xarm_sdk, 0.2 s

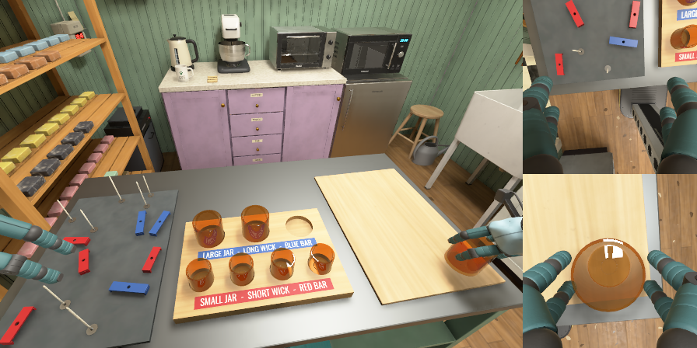R 440 -510 76, 37 1 -93, 2 -100 0, 76, tips 19 -46 131, 19 46 131, -19 46 131, -19 -46 131. L 322 319 266, 21 0 -98, 0 -100 0, 112, tips 19 66 131, 19 -66 131, -19 -66 131, -19 66 131. Base. Camera 138 -4 548, 78 -3 -62, -4 -100 0
right.set_servo_cartesian([440.3, -510.4, 75.7, 179.9, -22.0, 1.0])
right.set_gripper_position(580)
right.move_thumb(19.0, -46.5, 130.5)
right.move_index(18.6, 45.9, 130.9)
right.move_middle(-18.6, 46.4, 131.1)
right.move_ring(-18.6, -46.4, 131.1)
left.set_servo_cartesian([321.6, 319.3, 266.1, 180.0, -12.1, -0.2])
left.set_gripper_position(850)
left.move_thumb(18.6, 66.1, 131.0)
left.move_index(18.6, -66.1, 131.0)
left.move_middle(-18.6, -66.1, 131.0)
left.move_ring(-18.6, 66.1, 131.0)
base.move(0.0, 0.0, 0.0)

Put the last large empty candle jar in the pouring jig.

right.set_servo_cartesian([440.4, -510.7, 75.9, 179.9, -22.0, 1.0])
right.set_gripper_position(503)
right.move_thumb(19.0, -42.5, 130.5)
right.move_index(18.6, 41.0, 130.9)
right.move_middle(-18.6, 42.4, 131.1)
right.move_ring(-18.6, -42.4, 131.1)
left.set_servo_cartesian([321.7, 319.3, 266.1, 179.9, -12.1, -0.2])
base.move(-0.2, 0.2, 0.0)
